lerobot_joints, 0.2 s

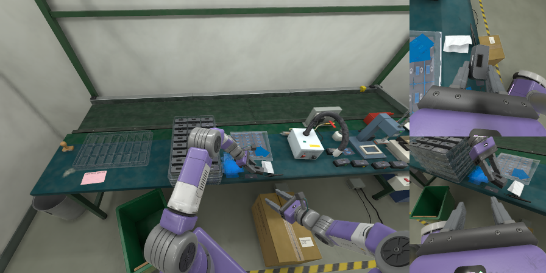R joints -8 46 -12 118 93 44 11, 457 18 157, 24 81 -53, 97 -22 10, 58. L joints 15 58 -8 81 51 42 55, 585 179 77, 31 -62 -72, -90 -44 0, 39. Torso joints 222. Camera 29 51 909, 50 44 -75, 66 -75 0
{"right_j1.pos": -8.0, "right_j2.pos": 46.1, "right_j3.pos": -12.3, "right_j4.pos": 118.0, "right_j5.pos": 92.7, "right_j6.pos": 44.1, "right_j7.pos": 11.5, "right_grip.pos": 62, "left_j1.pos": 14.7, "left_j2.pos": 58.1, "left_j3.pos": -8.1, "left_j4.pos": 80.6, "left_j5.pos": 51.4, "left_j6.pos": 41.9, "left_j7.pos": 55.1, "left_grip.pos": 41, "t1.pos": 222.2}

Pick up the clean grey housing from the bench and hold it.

{"right_j1.pos": -8.9, "right_j2.pos": 54.1, "right_j3.pos": -12.3, "right_j4.pos": 107.5, "right_j5.pos": 86.3, "right_j6.pos": 43.9, "right_j7.pos": 22.0, "right_grip.pos": 62, "left_j1.pos": 13.4, "left_j2.pos": 57.9, "left_j3.pos": -9.1, "left_j4.pos": 79.5, "left_j5.pos": 46.0, "left_j6.pos": 48.4, "left_j7.pos": 53.6, "left_grip.pos": 36, "t1.pos": 222.2}
